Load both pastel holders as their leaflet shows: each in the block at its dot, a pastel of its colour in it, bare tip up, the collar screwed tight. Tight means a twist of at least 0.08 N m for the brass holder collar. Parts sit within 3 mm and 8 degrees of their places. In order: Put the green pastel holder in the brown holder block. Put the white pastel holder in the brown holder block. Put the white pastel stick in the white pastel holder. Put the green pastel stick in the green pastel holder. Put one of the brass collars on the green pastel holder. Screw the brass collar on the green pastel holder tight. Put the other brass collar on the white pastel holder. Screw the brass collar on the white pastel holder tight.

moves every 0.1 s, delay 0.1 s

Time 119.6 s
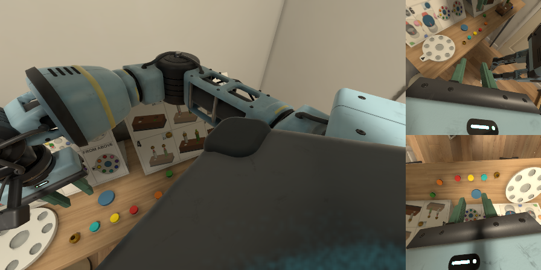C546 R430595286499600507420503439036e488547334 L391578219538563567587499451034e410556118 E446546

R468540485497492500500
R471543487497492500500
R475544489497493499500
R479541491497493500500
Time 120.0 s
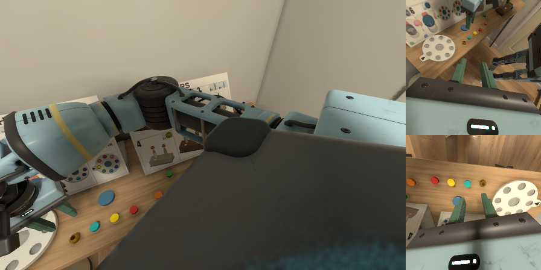C546 R416612279500600503429502429036e478556323 L391578219538563567587499451034e410556118 E446546

R484535493497493500500
R491527496498495500500
R498519499499496501500
R500510501500498501500
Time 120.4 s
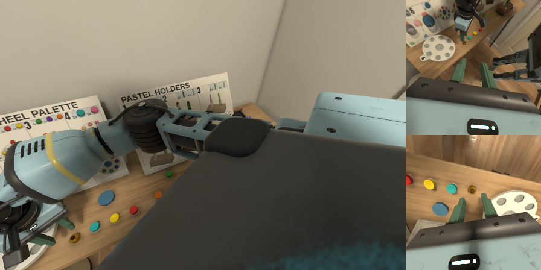C546 R409627276501600499437500423036e475564314 L391578219538563567587499451034e410556118 E446546

hold
hold
hold
R503509500
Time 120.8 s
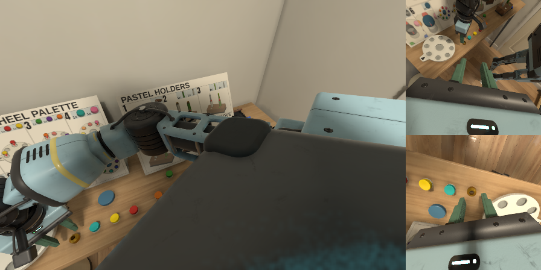C546 R408629276500600499438500421036e475565314 L391578219538563567587499451034e410556118 E446546

R506518499
R504520500
R501516500
R500508500
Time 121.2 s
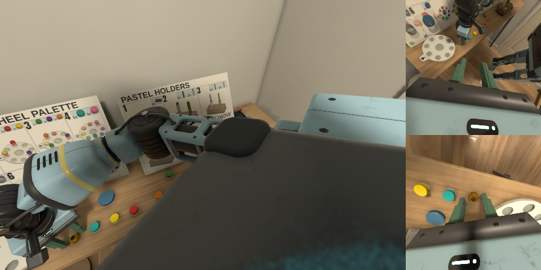C546 R410636276500600499438500422036e476569314 L391578219538563567587499452034e410556118 E446546

R500502500
hold
R500500500501500500464
hold
hold
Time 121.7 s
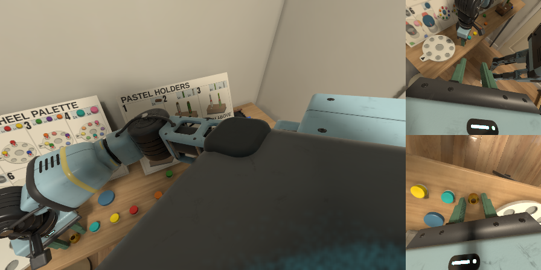C546 R410637276500600500438500422029e476570314 L391578219538563567587499451034e410556118 E446546

hold
hold
hold
R500489500500499500500
R501477501500497500500
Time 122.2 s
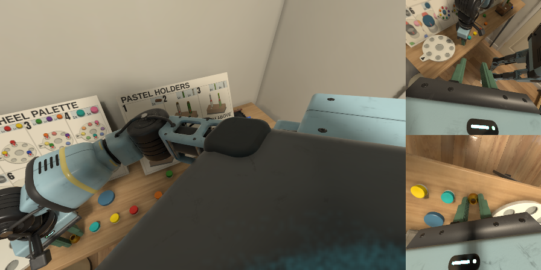C546 R410637276501600500438500421022e476569314 L391578219538563567587499452034e410556118 E446546

R508470505499493500500
R517470510499488500500
R524470515500484500500
R530471517500482499500
